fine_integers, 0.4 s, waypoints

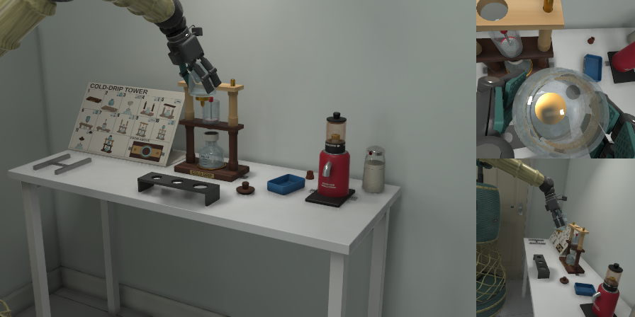R 813 -162 322, 48 10 -87, 21 -98 0, 77. Camera 123 -1739 631, 43 85 -30, 89 -45 0
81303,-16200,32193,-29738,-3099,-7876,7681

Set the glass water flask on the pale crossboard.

88824,-4129,38984,-29664,-3389,-7896,7448
